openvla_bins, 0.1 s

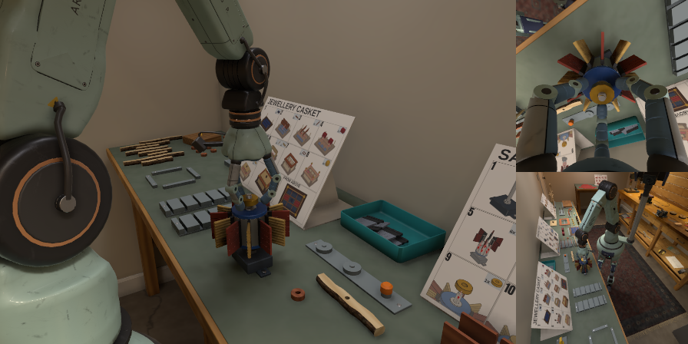R -19 52 745, 3 94 35, 49 -32 81, 47, tips 0 -31 146, 27 16 147, -27 16 146. Base. Camera 455, -3 -94 -34

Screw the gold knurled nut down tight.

128 128 128 127 86 113 84 128 128 128 128 128 128 128 128 128 128 128 128
